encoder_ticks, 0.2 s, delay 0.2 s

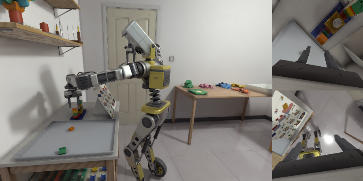R joints 148 46 -111 104 -47 103 -125, 345 -205 466, 0 0 -100, 0 -100 0, 110. L joints 67 66 -72 90 -99 86 6, 454 396 136, 1 0 -100, -29 -96 0, 48. Torso joints 421. Base. Camera -447 936 503, 52 -82 -25, -84 -54 1
3730,2572,781,3226,1508,3219,624,110,2811,2803,1223,3068,921,3023,2111,48,421,0,0,2048

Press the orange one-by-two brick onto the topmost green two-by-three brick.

3730,2572,781,3226,1508,3219,624,110,2719,2975,1217,3127,961,2916,2202,48,421,0,0,2048
